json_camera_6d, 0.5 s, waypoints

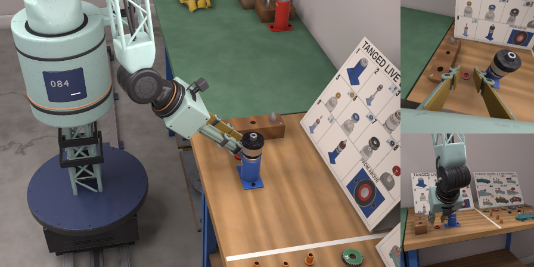R 94 23 1370, 68 42 60, 28 61 -74, 41. Camera 940, 0 -77 -63
{"arm": {"position": [0.094, 0.023, 1.370], "rotation": [0.679, -0.671, -0.299, 0.279, 0.612, -0.740], "gripper": 0.041}}

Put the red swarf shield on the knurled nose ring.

{"arm": {"position": [0.103, 0.040, 1.388], "rotation": [0.665, -0.679, -0.312, 0.273, 0.609, -0.744], "gripper": 0.041}}
